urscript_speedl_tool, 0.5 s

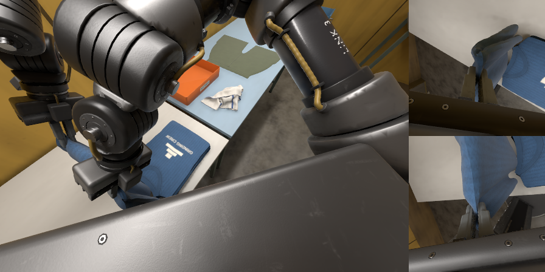R -196 324 49, -41 86 -31, 51 50 70, 7. L -365 324 170, -16 85 -49, 50 50 70, 7. Base. Head -15 60. Camera 1491, 0 87 50, 100 0 0

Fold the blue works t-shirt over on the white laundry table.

speedl(in_tool([-0.001, 0.121, 0.005, -0.02, 0.00, 0.00]), a=5) # right
rq_move(244) # right
speedl(in_tool([0.002, 0.117, 0.004, -0.03, 0.00, 0.00]), a=5) # left
rq_move(245) # left
set_base([0.000, 0.000, 0.000])
set_head([0.00, 0.00])
